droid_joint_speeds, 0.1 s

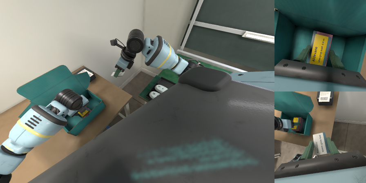R joints 69 43 -40 112 68 -86 11, 520 -190 229, 36 38 -86, 65 -76 -6, 43. L joints 75 20 -74 90 38 -91 84, 537 92 57, 34 12 -93, 33 -94 0, 64. Torso joints 474. Base. Camera 127 -43 586, 48 -35 -80, -59 -81 0

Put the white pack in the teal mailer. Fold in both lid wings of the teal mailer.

[0.00, 0.00, 0.00, 0.00, 0.00, 0.00, 0.00, 0.68, 0.05, 0.02, 0.05, 0.15, 0.05, -0.15, 0.04, 0.42, 0.000, 0.000, 0.000, 0.00]
